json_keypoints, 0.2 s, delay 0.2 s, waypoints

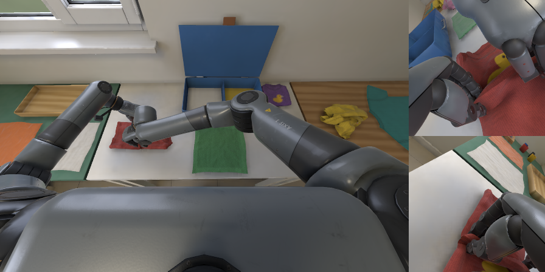R 377 313 26, 0 -1 -100, -1 100 -1, 3, tips 16 34 124, 24 53 126, 6 53 126, -13 49 122. L 493 318 27, 0 0 -100, -2 100 0, 2, tips 16 -37 124, 24 -58 124, 6 -54 126, -13 -49 121. Base. Head 0 63. Camera 114 0 625, 45 0 -89, 0 -100 0
{"right": {"points": [376.7, 313.2, 146.1, 377.5, 301.3, 26.1, 377.2, 323.8, 26.0], "thumb": [16.4, 34.4, 124.4], "index": [24.0, 53.4, 125.6], "middle": [5.6, 53.5, 125.7], "ring": [-12.7, 48.9, 121.5]}, "left": {"points": [492.8, 318.4, 147.1, 492.9, 329.2, 27.1, 493.3, 307.4, 27.1], "thumb": [16.0, -37.3, 123.6], "index": [24.5, -57.6, 124.1], "middle": [5.6, -53.6, 126.0], "ring": [-12.8, -49.2, 120.8]}, "base": [0.0, 0.0, 0.000], "head": [-0.002, 1.099]}

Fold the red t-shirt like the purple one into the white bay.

{"right": {"points": [375.7, 313.6, 189.7, 376.4, 302.8, 69.8, 376.1, 322.8, 69.7], "thumb": [21.4, 69.3, 108.8], "index": [21.9, 33.4, 116.5], "middle": [5.6, 41.7, 119.7], "ring": [-13.2, 47.5, 121.0]}, "left": {"points": [492.8, 319.0, 189.7, 493.0, 329.0, 69.7, 493.4, 309.0, 69.7], "thumb": [21.4, -68.5, 109.0], "index": [23.5, -42.2, 117.5], "middle": [5.6, -40.6, 119.6], "ring": [-12.8, -48.2, 120.8]}, "base": [0.0, 0.0, -0.001], "head": [-0.011, 1.096]}
